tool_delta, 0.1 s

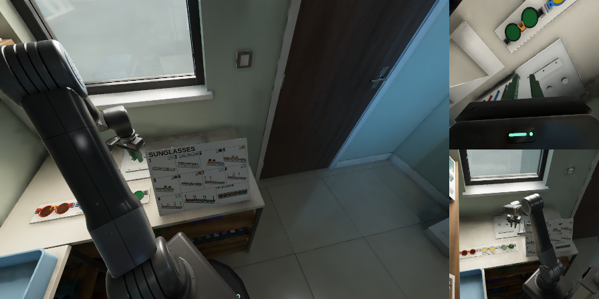R -401 619 553, -1 100 -3, -94 0 34, 23. Base. Head -46 45. Camera 777, 0 71 70, 100 0 0

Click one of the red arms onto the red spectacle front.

R464481480502500458500 B500500500
